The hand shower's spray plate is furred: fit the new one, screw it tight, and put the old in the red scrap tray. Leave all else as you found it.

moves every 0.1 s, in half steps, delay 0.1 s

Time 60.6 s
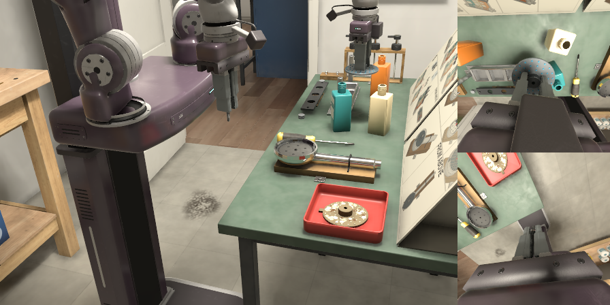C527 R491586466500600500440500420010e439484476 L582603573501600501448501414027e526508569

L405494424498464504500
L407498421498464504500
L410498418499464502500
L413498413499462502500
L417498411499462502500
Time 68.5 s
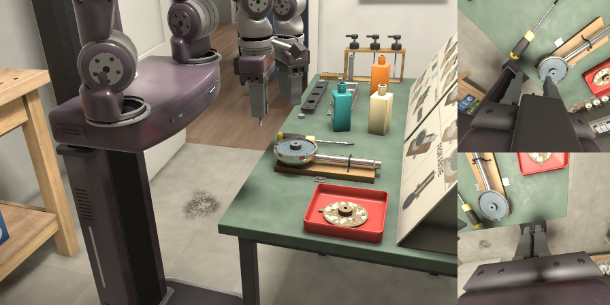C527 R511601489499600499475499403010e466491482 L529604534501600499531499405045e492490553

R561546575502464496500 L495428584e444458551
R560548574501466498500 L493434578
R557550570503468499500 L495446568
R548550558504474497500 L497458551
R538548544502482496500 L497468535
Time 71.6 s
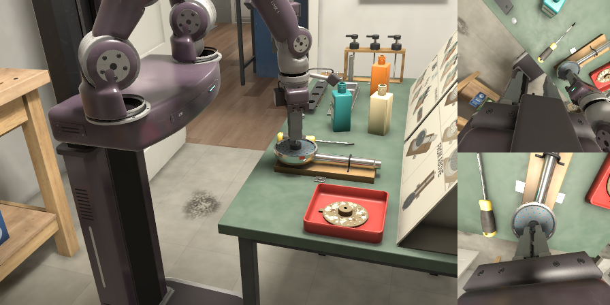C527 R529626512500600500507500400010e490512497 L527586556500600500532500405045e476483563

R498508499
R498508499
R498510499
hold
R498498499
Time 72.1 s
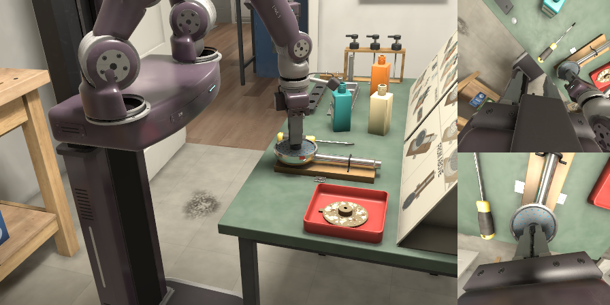C527 R529628512500600500508500400010e491514497 L527586556500600500532500405045e476483563

hold
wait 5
R498500499500518500500
R498500499500546500500
R498502499502572501500
R498502499502592501500
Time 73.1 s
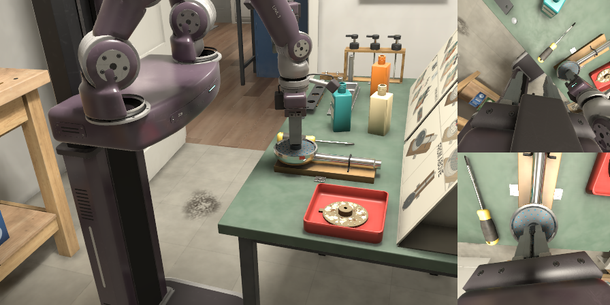C527 R529628512500600500476500403010e491514497 L527586556500600500532500405045e476483563

R498502499500604500500
R498500499500606500500
R498500499502608501500
R498502499502608501500
R498502499500608500500
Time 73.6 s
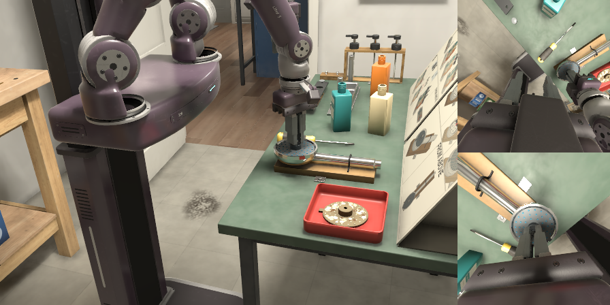C527 R529629512500600500405500468010e491514497 L527586556500600500532500405045e476483563

R498500499500606500500
R498500499503606499500
R496500498503606499500
R496500498502608501500
R496502498502608501500
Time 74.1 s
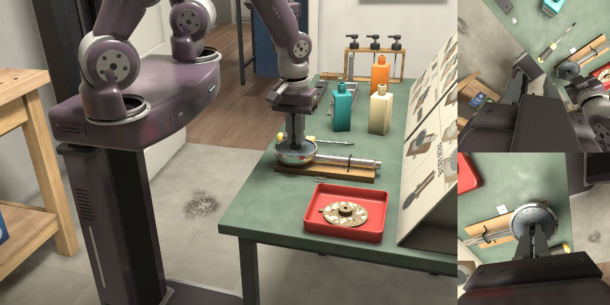C527 R529629512500600500423500563010e491514497 L527586556500600500532500405045e476483563

R496502498502606501500
R496502498502606501500
R496500498502608501500
R496500498502608501500
R496502498502608501500
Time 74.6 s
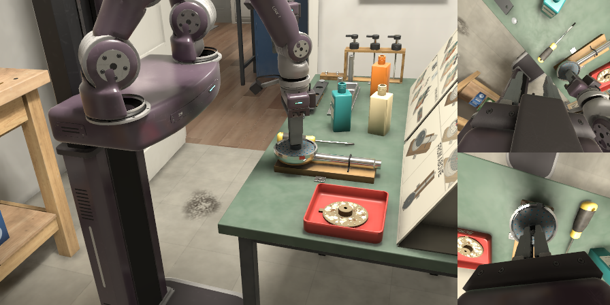C527 R529629512501600500503500600010e491514497 L527586556500600500532500405045e476483563

R496502498502608501500
R496500500502608501500
R497500501502606501500
R497500501502606501500
R498500499500608500500
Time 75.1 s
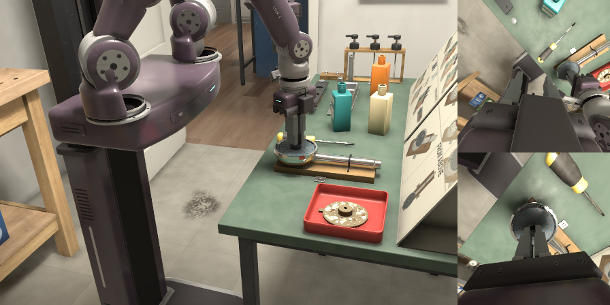C527 R529629512500600500586500551010e491514497 L527586556500600500532500405045e476483563

R498500499500606500500
R498500499503606499500
R498500499503606499500
R498500499500608500500
R498502499500594500500
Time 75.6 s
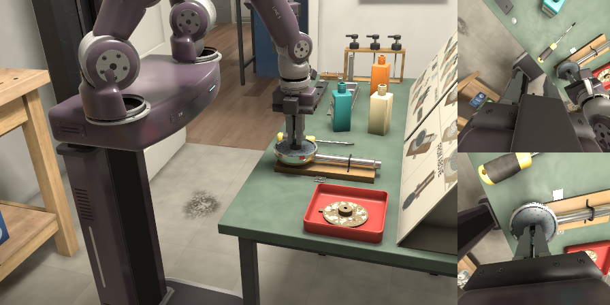C527 R529629512500600500589500454010e491514497 L527586556500600500532500405045e476483563

R498500499500578500500
R498500499500548500500
R498500499500520500500
hold
hold
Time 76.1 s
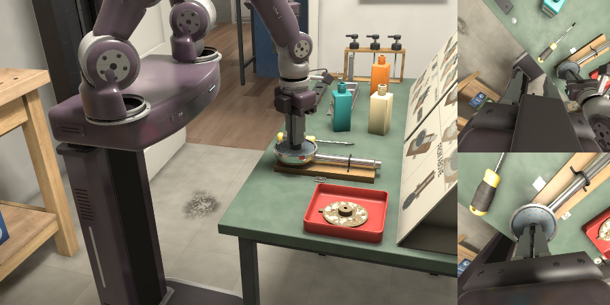C527 R529629512500600500556500417010e491514497 L527586556500600500532500405045e476483563

R498500499500498500510
R498500499500498500508
hold
hold
R498498499501492498500
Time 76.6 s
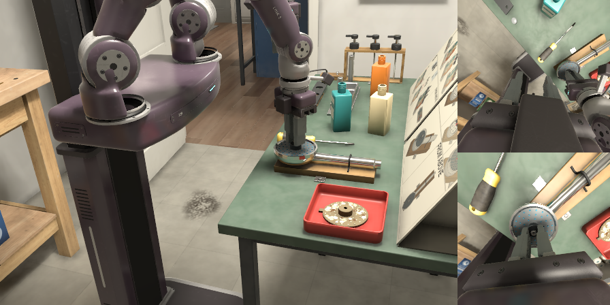C527 R529629512500600499557500418018e492515498 L527586556500600500532500405045e476483563

R498498499501466498500
R498498499500434500500
R498498499500406500500
R498498499498390499500
R498500499498384499500
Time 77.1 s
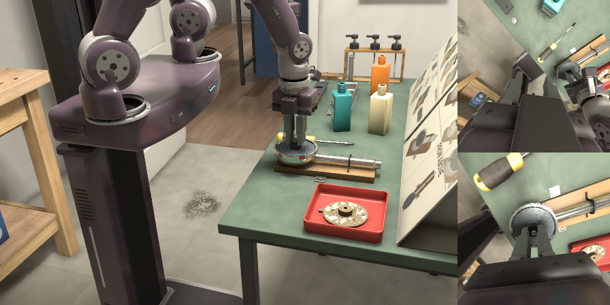C527 R529629512500600500596500471018e491514497 L527586556500600500532500405045e476483563

R497500501500384500500
R498498499500384500500
R498498499498382499500
R498498499498382499500
R498498499498382499500
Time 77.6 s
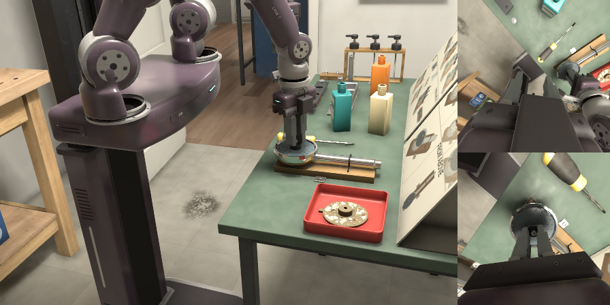C527 R529629512500600500577500564018e491514497 L527586556500600500532500405045e476483563

R498498499498382499500
R498498499499384502500
R498498499499384502500
R498500499498384499500
R496500498498384499500
